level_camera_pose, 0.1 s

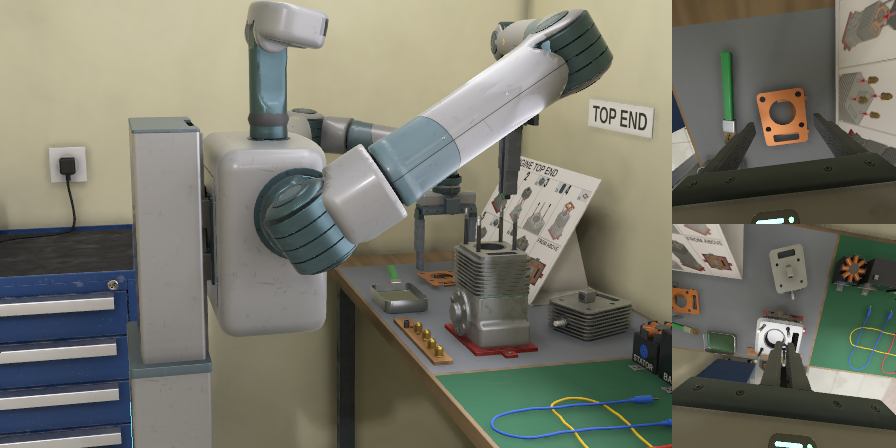R 312 277 1639, -1 100 1, 22 1 -97, 9. L 249 521 2044, 0 100 0, 96 0 26, 108. Base. Camera 1428, 0 21 98, 100 0 0
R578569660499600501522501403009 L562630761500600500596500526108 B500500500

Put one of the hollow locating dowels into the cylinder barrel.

R582573658500600500522500403000
